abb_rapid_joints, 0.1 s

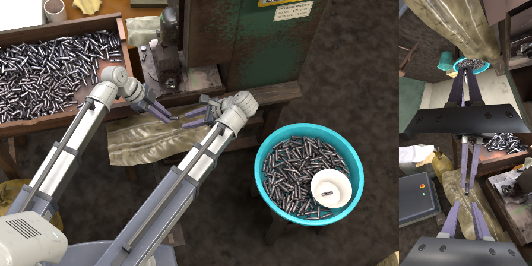R joints 48 73 73 41 -106 73, 481 -432 740, 29 62 -73, 91 -42 0, 28. L joints -37 120 141 40 -83 -81, 511 -368 733, -28 -58 -77, 90 -43 0, 11. Torso joints 426. Camera -308 -213 2331, 42 -14 -90, -23 -97 4
T_ROB_R: MoveAbsJ [48.4,73.0,73.0,40.5,-105.8,72.5], vmax, fine, tool0;
T_ROB_R: g_MoveTo 28.0;
T_ROB_L: MoveAbsJ [-37.1,120.2,141.0,39.5,-82.5,-80.7], vmax, fine, tool0;
T_ROB_L: g_MoveTo 10.6;
Set_torso [425.8];

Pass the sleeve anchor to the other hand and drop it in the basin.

T_ROB_R: MoveAbsJ [47.4,71.3,71.3,40.7,-105.2,73.3], vmax, fine, tool0;
T_ROB_L: MoveAbsJ [-37.0,120.2,141.0,39.6,-82.5,-80.7], vmax, fine, tool0;
T_ROB_L: g_MoveTo 0.2;
